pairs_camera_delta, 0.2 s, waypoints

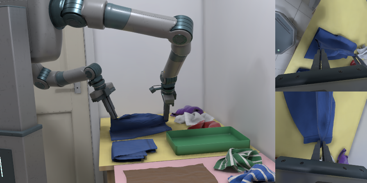R 156 137 1732, 0 82 58, -11 -57 81, 8. L -123 128 1641, 39 88 27, 63 -47 62, 4. Base. Camera 1267, -5 -98 -17

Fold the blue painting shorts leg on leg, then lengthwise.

R: position x=+3 y=+11 z=-9 rotation rx=+1.5 ry=-0.1 rz=+0.0 grip=-1 | L: position x=+5 y=+25 z=-15 rotation rx=+1.1 ry=+3.1 rz=-0.4 grip=-3 | base forward=+0 left=+0 turn_left=+0.0
